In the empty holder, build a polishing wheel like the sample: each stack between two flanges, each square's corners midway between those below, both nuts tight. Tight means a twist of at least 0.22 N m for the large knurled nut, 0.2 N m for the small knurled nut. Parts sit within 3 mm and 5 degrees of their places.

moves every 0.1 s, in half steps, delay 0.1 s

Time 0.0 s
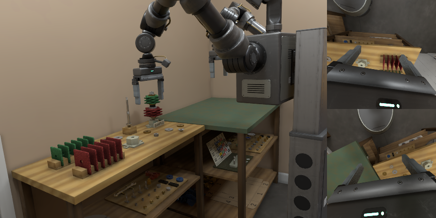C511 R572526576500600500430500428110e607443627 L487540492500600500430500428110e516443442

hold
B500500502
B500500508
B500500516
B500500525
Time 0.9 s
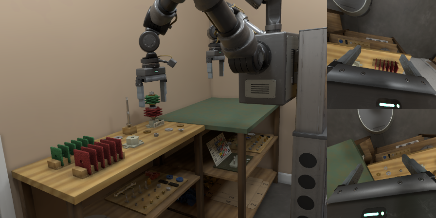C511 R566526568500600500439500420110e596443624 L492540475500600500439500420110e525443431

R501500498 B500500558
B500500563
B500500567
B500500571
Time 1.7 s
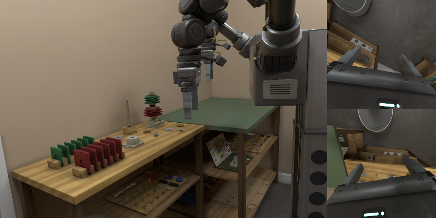C511 R553526538500600500477500403110e559443602 L524540422500600500477500403110e570443396

B500500582
B500500581
B500500581
B500500579
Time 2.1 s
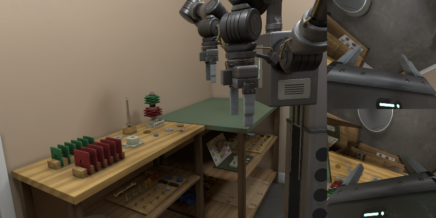C511 R552526518500600500502500400110e541443581 L552540398500600500502500400110e603443385

B500500577
B500500572
B500500569
B500500564
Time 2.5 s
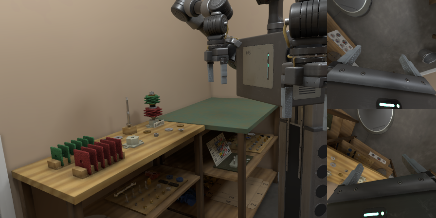C511 R555526500500600500525500403110e530443559 L582540384500600500525500403110e636443382

L499500502 B500500559
B500500552
L497500501 B500500546
B500500540
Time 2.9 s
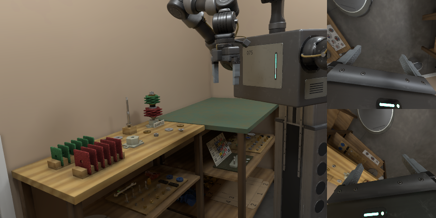C511 R561526486500600500543500410110e525443536 L610540377500600500543500410110e666443387

B500500532
B500500525
B500500518
R497500503 L497498501 B500500510
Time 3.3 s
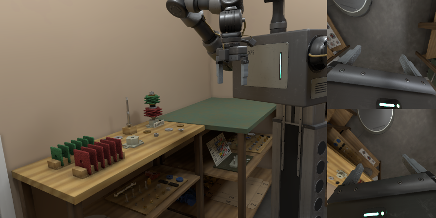C511 R564526481500600500550500413110e524443529 L621540376500600500550500413110e675443390

B502500503
R499500502 B509500499
L497500501 B520500499
B532500499
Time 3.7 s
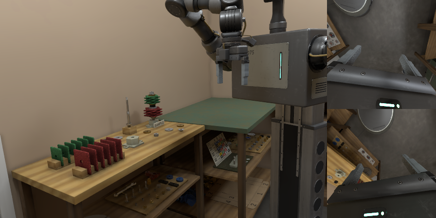C511 R562526479500600500551500414110e522443526 L620539375500600500551500414110e676443390

B542500499
B550500499
B557500500
B561500500
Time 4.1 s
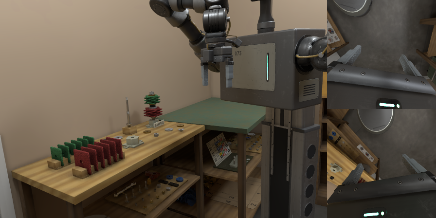C511 R545526469500600500551500414110e507443518 L603540365500600500550500414110e661443381

B564500500
B564500499
R498500499 B564500499
B560500499
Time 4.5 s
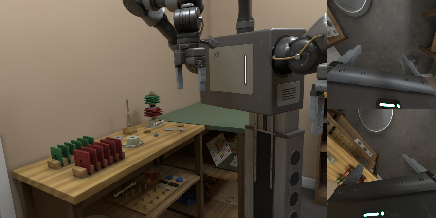C511 R520526455500600500550500414110e483443504 L578540350500600500550500414110e637443367

B555500500
B548500500
B539500500
B529500500
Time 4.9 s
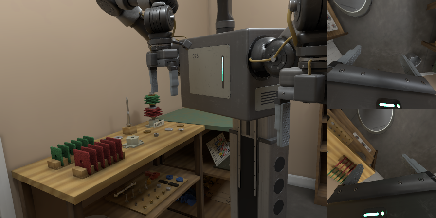C511 R500527443500600500550500414110e462443491 L558540339500600500550500414110e615443354

B519500500
B507500499
B501500495
B499500488
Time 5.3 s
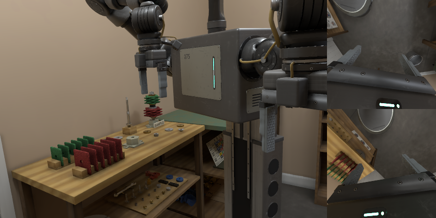C511 R494526440500600500550500413110e454443488 L551540335500600500550500413110e607443350

B500500478
L494500499 B500500469
B500500461
R497500503 L495500502 B500500453
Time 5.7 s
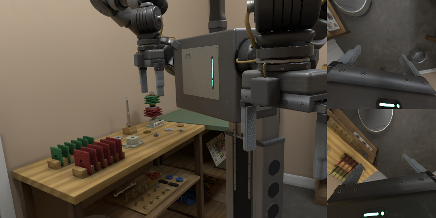C511 R490526446500600500542500409110e456443497 L538540337500600500542500409110e595443346

B500500446
B500500440
B500500435
B500500429
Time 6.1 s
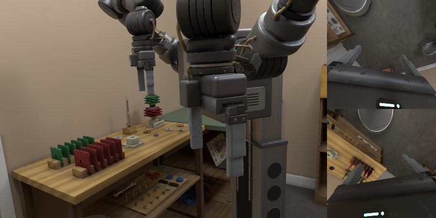C511 R486526460500600500525500403110e460443516 L512540344500600500525500403110e569443342

L497500501 B500500425
B500500423
B500500421
B500500420
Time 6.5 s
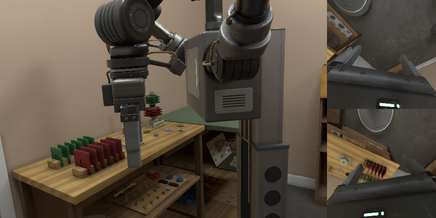C511 R482526476500600500504500400110e467443533 L485540357500600500504500400110e545443343

B500500419
B500500421
B500500423
B500500426
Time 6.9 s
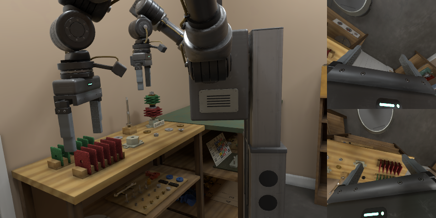C511 R484526498500600500477500403110e487443559 L453540383500600500477500403110e503443355

B500500430
B500500435
B500500441
L501500498 B500500447
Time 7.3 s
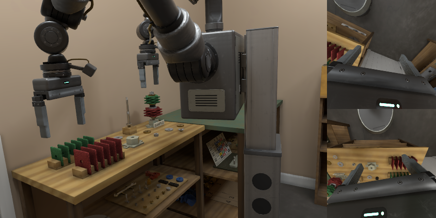C511 R488526512500600500460500408110e501443570 L437540404500600500460500408110e484443365

B500500456
B500500463
L502500496 B500500470
B500500479
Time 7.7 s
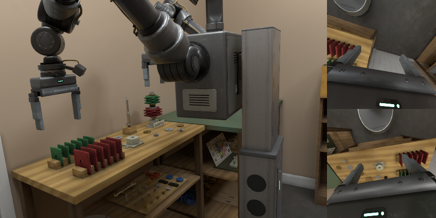C511 R493526521500600500448500414110e514443578 L428540421500600500448500414110e468443378

B500500488
R499500497 L501500498
hold
hold
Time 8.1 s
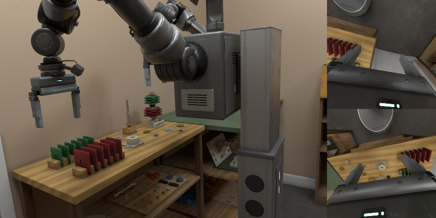C511 R494526523500600500445500416110e518443580 L426540424500600500445500416110e464443381

hold
hold
hold
R498500499497502501500
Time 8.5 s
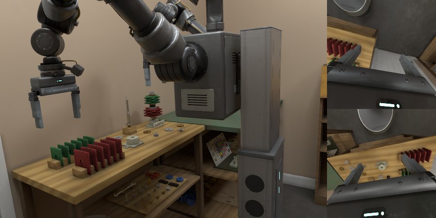C511 R494526523500600500446500416110e518443580 L427540424500600500446500416110e464443381

R491500501492506503500
R480502500487512505500
R468504504476522509500
R457504508467532512500
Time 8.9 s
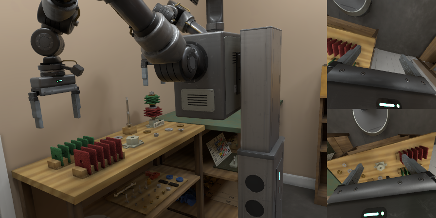C511 R489527523495599490438489422110e518447587 L427540424500600500446500416110e464443381

R446502514460540513500
R436502522455550513500e526566596
R430502535449560513500e540578604
R425504553445570511500
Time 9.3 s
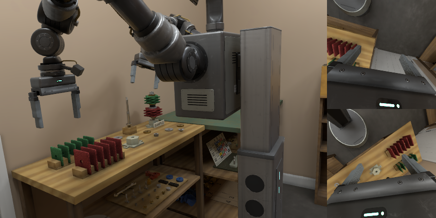C511 R478527526481592466420465451110e521457601 L426540424500600500446500416110e464443381

R424508576441578510500
R427512599439584506500
R437520621439588504500e592612590
R451530640442590503500e603604575
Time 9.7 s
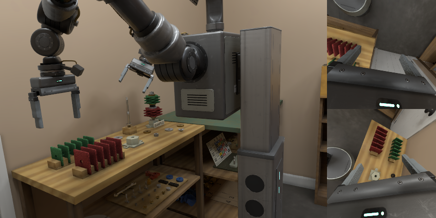C511 R462529544450571450414454521110e534479624 L426540424500600500446500416110e464443381

R469540652445588502500e611598561
R487548656450584500500e611584546
R505554657455580498500
R522554647461574499500
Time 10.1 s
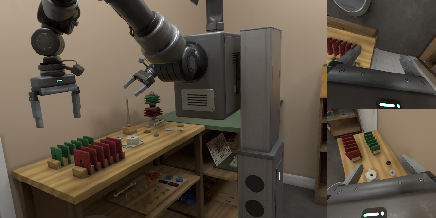C511 R457540581420553471455480587110e562503639 L427540424500600500446500416110e464443381

R532548627470564500500
R535542606476552500500
R531532581485540500500
R523522553491526501500
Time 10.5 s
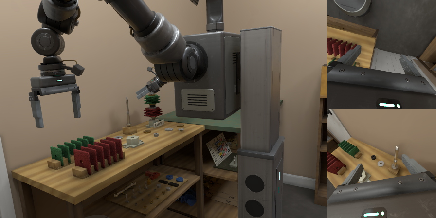C511 R464550605414550495493498600110e578511641 L427540424500600500446500416110e464443381

R510510526496512500500
hold
R500500500500502500500
hold
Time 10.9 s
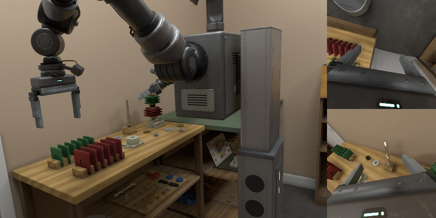C511 R465551608413550499499500600110e580512641 L427540424500600500446500416110e464443381

hold
R495510502
R491526505500500500460
R493552510500500500460
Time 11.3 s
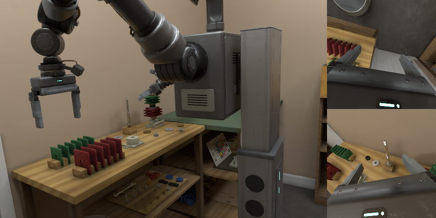C511 R464553608413550499499500600110e580513641 L427540424500600500446500416110e464443381

R496574515500500500460
R500594520500500500460
R499602522500500500460e504550491
R480582515500500500468e482542490
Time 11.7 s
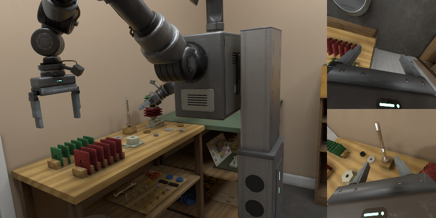C511 R464570612414550499499500600069e581522639 L427540424500600500446500416110e464443381

R457552508e458530491
R456528501
R468514499
R480504500
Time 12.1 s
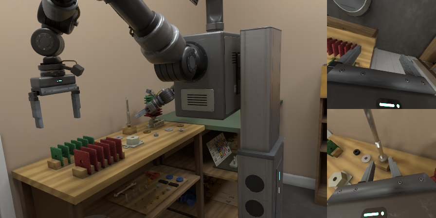C511 R455581613414550499499500600038e573529637 L426540424500600500446500416110e464443381

R488502502
hold
hold
hold
R476508500
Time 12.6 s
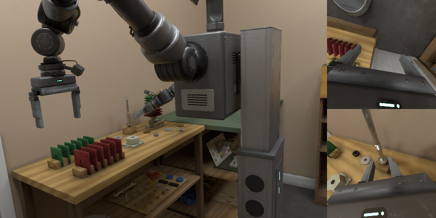C511 R454581613414550499499500600038e571529637 L426540424500600500446500416110e464443381

R452514501
R452514499
R467510501
R480506500
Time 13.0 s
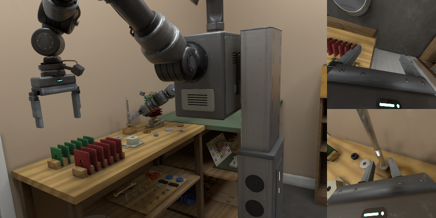C511 R445584613414550499499500600038e563532635 L426540424500600500446500416110e464443381

R489502500500500500462
R496502500
R496502500
hold
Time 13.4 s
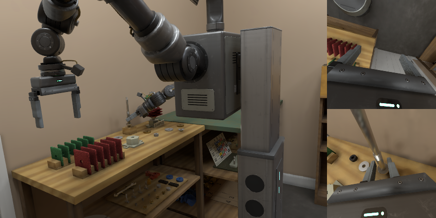C511 R443584614414550499499500600017e561532634 L427540424500600500446500416110e464443381

hold
hold
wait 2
R500484500
R502466496
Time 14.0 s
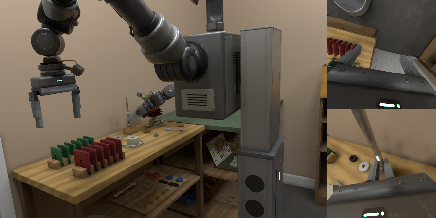C511 R443584613414551499499500600015e561532634 L426540424500600500446500416110e464443381

R502440479
R511430455
R518438412
R522452372e476492496
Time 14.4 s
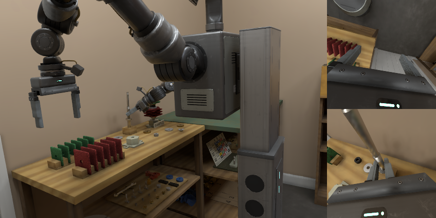C511 R444573608414551500500499600015e561528636 L426540425500600500446500416110e464443381

R526478368e462506488
R525490371e451518481
R525500371e440524477
R525504380e435526470
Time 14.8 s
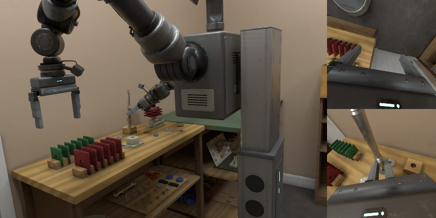C511 R451569576414550499499500600015e550530632 L426540424500600500446500416110e464443381

R521508405e446528468
R514512432e464530473
R508516462e486528483
R504516485e501524492
